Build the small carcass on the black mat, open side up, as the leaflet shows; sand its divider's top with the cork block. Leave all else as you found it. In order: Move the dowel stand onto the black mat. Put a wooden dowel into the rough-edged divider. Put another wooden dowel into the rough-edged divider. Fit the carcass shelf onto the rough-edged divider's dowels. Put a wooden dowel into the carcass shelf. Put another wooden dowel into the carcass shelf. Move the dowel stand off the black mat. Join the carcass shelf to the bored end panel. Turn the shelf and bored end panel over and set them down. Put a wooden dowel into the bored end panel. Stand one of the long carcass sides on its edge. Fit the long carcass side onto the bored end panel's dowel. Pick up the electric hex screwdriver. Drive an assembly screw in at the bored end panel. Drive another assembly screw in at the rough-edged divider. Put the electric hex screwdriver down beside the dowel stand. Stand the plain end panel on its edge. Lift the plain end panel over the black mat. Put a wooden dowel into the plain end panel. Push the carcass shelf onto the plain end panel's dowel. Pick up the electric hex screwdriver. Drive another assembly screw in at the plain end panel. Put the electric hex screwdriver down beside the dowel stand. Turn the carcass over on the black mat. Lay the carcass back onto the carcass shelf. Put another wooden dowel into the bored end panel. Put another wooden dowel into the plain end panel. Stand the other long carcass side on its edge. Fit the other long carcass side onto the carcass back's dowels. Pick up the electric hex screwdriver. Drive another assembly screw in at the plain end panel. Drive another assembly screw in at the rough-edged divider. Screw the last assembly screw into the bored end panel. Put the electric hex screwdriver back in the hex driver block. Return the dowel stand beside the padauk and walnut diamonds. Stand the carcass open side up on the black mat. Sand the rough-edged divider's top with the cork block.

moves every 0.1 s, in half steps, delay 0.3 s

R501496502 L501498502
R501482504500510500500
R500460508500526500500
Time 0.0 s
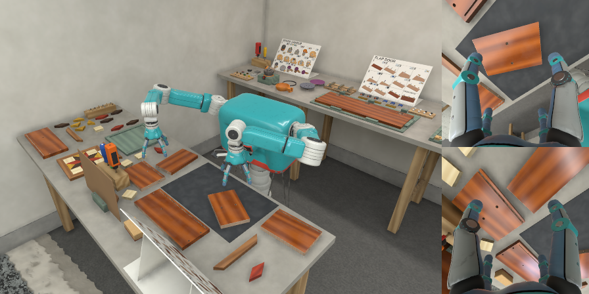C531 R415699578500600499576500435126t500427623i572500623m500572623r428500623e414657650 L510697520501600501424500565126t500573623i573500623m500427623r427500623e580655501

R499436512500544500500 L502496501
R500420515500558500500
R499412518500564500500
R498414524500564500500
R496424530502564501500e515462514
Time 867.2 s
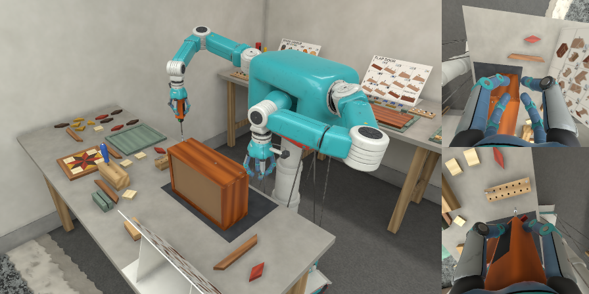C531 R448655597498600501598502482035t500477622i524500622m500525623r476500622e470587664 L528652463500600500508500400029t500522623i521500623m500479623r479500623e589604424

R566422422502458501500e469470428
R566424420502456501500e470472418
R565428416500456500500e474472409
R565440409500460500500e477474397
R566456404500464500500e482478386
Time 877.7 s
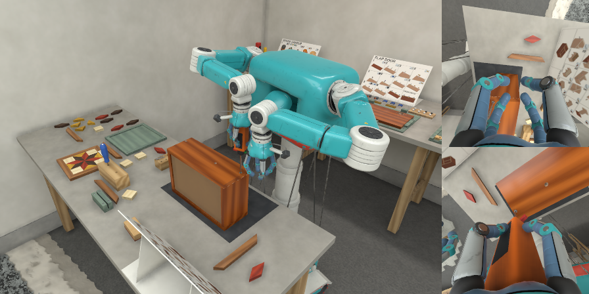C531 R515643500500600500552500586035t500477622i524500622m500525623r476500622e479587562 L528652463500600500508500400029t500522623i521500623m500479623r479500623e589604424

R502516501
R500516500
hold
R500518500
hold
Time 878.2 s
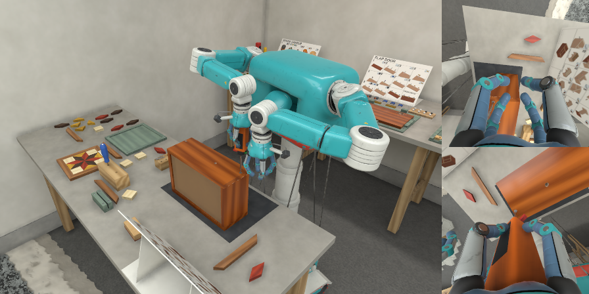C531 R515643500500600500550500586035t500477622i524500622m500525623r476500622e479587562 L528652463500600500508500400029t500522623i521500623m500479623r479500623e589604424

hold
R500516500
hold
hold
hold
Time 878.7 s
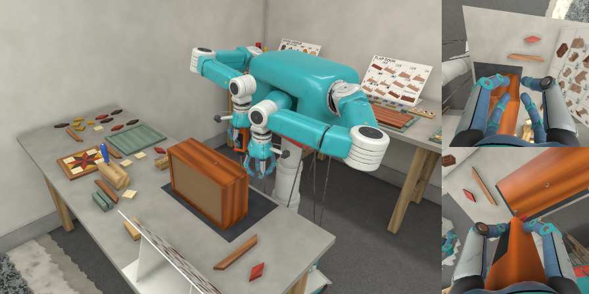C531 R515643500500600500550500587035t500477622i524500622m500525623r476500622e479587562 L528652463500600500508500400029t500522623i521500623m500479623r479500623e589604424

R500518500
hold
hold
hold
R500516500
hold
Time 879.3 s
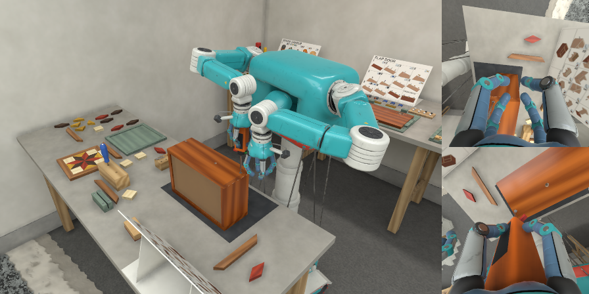C531 R515643500500600500550500586035t500477622i524500622m500525623r476500622e479587562 L528652463500600500508500400029t500522623i521500623m500479623r479500623e589604424

hold
R498512499501500498500
R498506499501490498500
R500502500500494500500
R502500501
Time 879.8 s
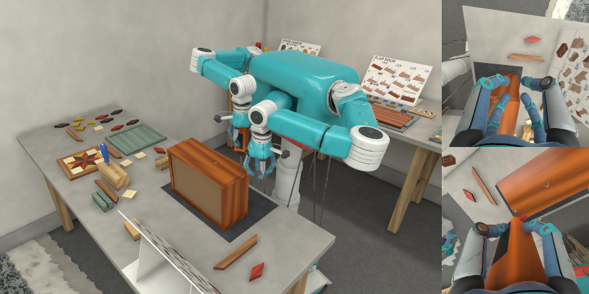C531 R515643500500600500549500587035t500477622i524500622m500525623r476500622e479587562 L528652463500600500508500400029t500522623i521500623m500479623r479500623e589604424

R501498502
hold
hold
R500498500500500500500
R500494500
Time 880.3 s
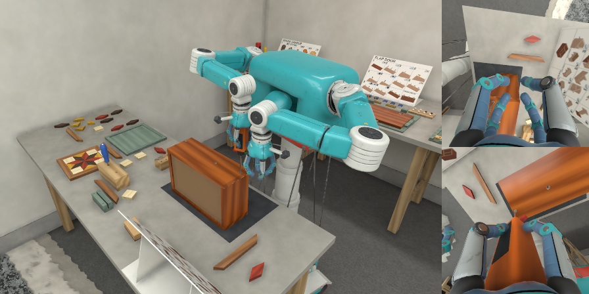C531 R515643500500600500544500590035t500477622i524500622m500525623r476500622e478588562 L528652463500600500508500400029t500522623i521500623m500479623r479500623e589604424

R502480501500500500500
R498466506
R488456532499508502500
R473458563499516502500
R457466592500524500500e441474582
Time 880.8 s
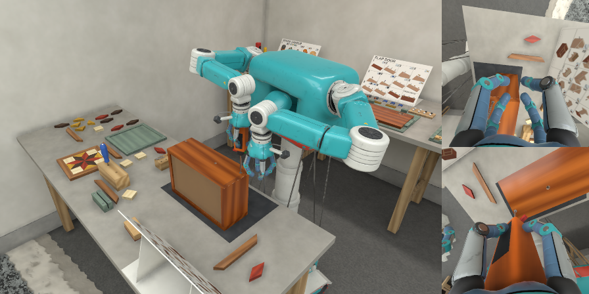C531 R514641500501600500544499590035t500477622i524500622m500525623r476500622e478586563 L528652463500600500508500400029t500522623i521500623m500479623r479500623e589604424

R447478610500528500500e436478601
R443488617500528500500e440490612
R445500618502528499500e446500618
R445516616502524499500e456510621
R446532612500518500500e466520623
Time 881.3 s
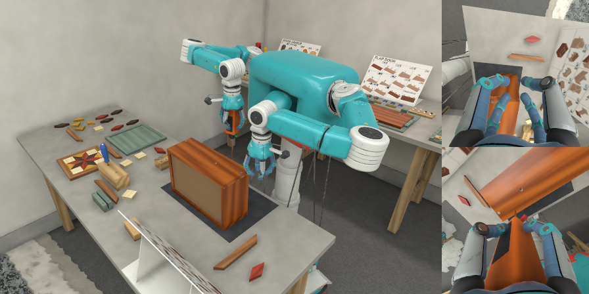C531 R503633521500600499560501580035t500477622i524500622m500525623r476500622e463581586 L527652463500600500508500400029t500522623i521500623m500479623r479500623e589604424

R447542608500516500500e477526622
R448548606502516501500e489524621
R448552606502514501500
R450550605502514501500
R448550606500516500500
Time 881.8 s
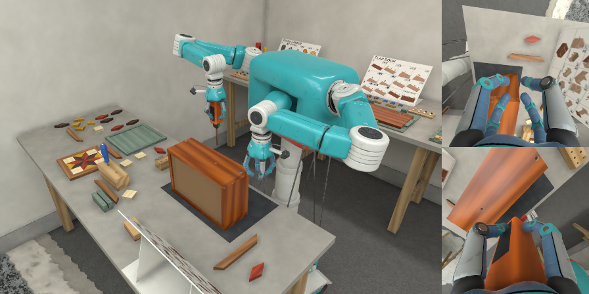C531 R488641552500600499575500566035t500477622i524500622m500525623r476500622e455586621 L527652463500600500508500400029t500522623i521500623m500479623r479500623e589604424

R448548606500514500500
R448548606502514501500
R449550602502516501500
R449550602500516500500
R448548604500514500500
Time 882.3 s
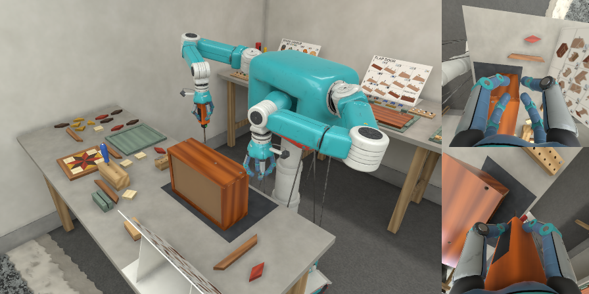C531 R472657581500600500583500555035t500477622i524500622m500525623r476500622e463591655 L527652463500600500508500400029t500522623i521500623m500479623r479500623e589604424

R448550606500514500500
R446550604500516500500
R446548604502516501500
R449546600501514502500
R457540586499512502500
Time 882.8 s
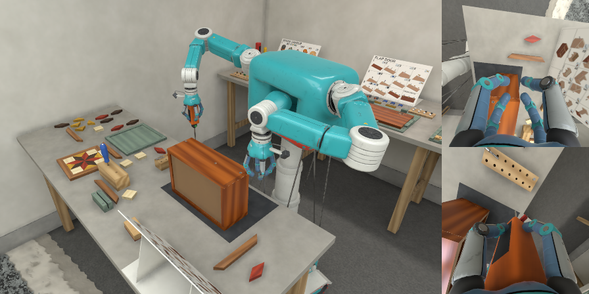C531 R457672610501600500591499542035t500477622i524500622m500525623r476500622e479590674 L528652463500600500508500400029t500522623i521500623m500479623r479500623e589604424

R468530566500510500500
R484514537
hold
hold
hold
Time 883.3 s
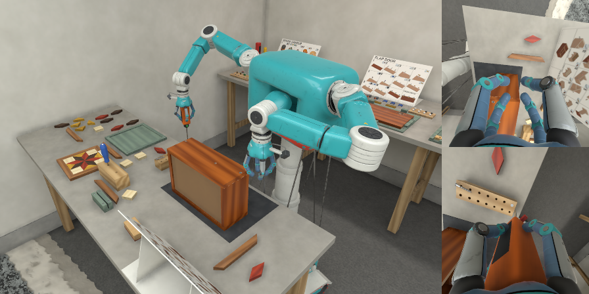C531 R445684633501600500595499532035t500477622i524500622m500525623r476500622e483589679 L528652463500600500508500400029t500522623i521500623m500479623r479500623e589604424

hold
hold
R501496498
hold
R501494498
hold
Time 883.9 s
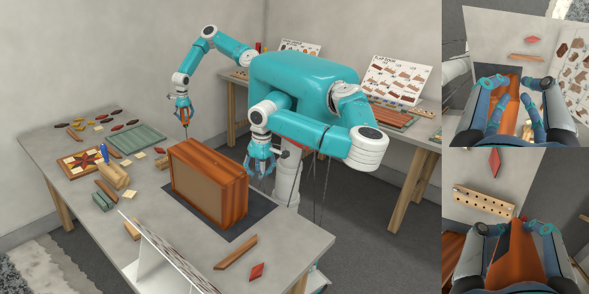C531 R445684633501600500595499532035t500477622i524500622m500525623r476500622e483589678 L528652463500600500508500400029t500522623i521500623m500479623r479500623e589604424

hold
R502496501
R497502495
R489510485499500502500
R488514482e476510481
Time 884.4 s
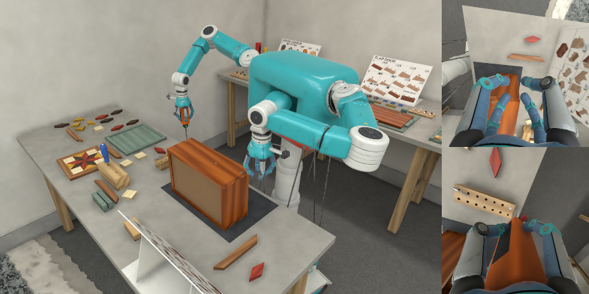C531 R445684633501600500595499532035t500477622i524500622m500525623r476500622e483589678 L528652463500600500508500400029t500522623i521500623m500479623r479500623e589604424

R491514487e483508487
R496510493
R502508501
R501504502
R502504501
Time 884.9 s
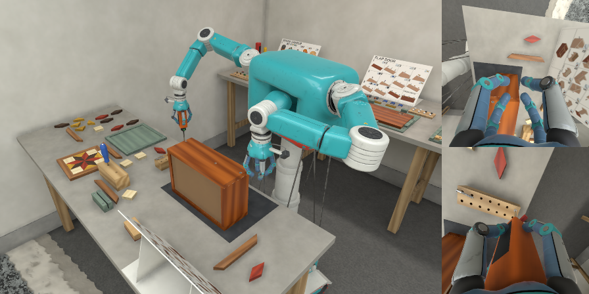C531 R442688629500600500595500532035t500477622i524500622m500525623r476500622e479593675 L528652463500600500508500400029t500522623i521500623m500479623r479500623e589604424

R502504499
hold
hold
hold
hold
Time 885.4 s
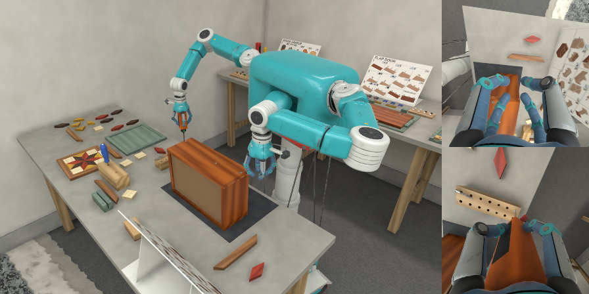C531 R442689629500600500595500532035t500477622i524500622m500525623r476500622e478593675 L528652463500600500508500400029t500522623i521500623m500479623r479500623e589604424

hold
hold
R503504503
hold
R505500503
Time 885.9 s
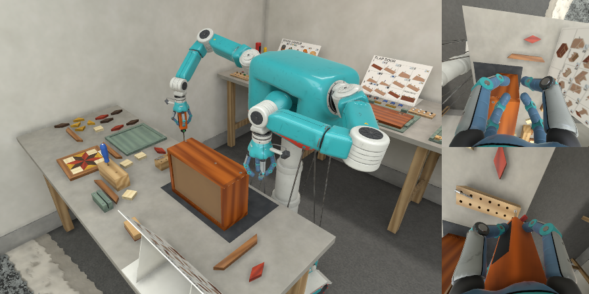C531 R442689629500600500595500532035t500477622i524500622m500525623r476500622e478593675 L528652463500600500508500400029t500522623i521500623m500479623r479500623e589604424

R505498503
R503498505
hold
R498498501
R496498499
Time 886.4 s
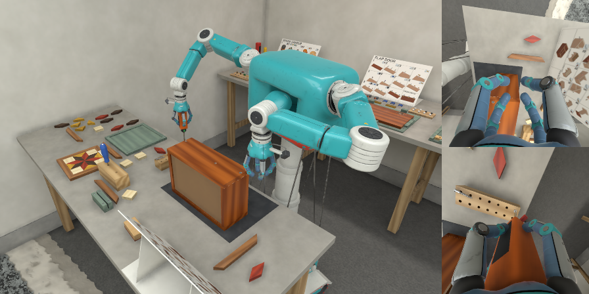C531 R442689629500600500595500532035t500477622i524500622m500525623r476500622e479593676 L528652463500600500508500400029t500522623i521500623m500479623r479500623e589604424

R499498496
R503498497
R507498498
R508498502
R507498506
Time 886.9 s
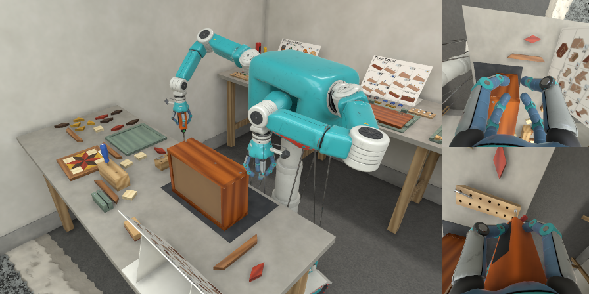C531 R442689629500600500595500532035t500477622i524500622m500525623r476500622e478593675 L528652463500600500508500400029t500522623i521500623m500479623r479500623e589604424

R502498507
R498498506
R497498505
R499500502
R501502498
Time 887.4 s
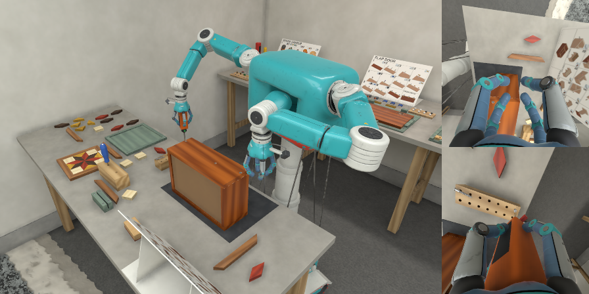C531 R443689629500600499595500532035t500477622i524500622m500525623r476500622e479593676 L528652463500600500508500400029t500522623i521500623m500479623r479500623e589604424

R502504499
R502506501
hold
hold
hold
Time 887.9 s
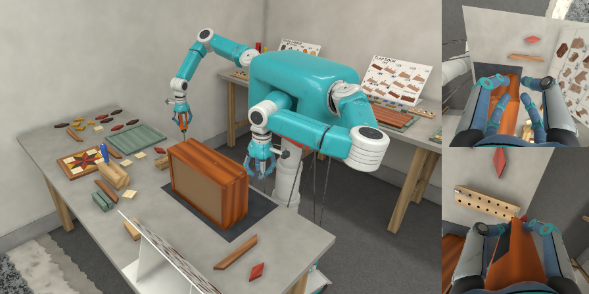C531 R443690629500600500595500532035t500477622i524500622m500525623r476500622e479593675 L528652463500600500508500400029t500522623i521500623m500479623r479500623e589604424

hold
hold
hold
hold
hold
